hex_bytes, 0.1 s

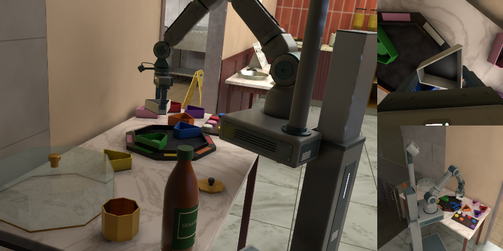R -85 414 1541, 0 100 0, -27 0 96, 94. Base. Camera 541, 3 31 95, 100 -8 0

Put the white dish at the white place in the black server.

8427AF80580E7F472A284800800800
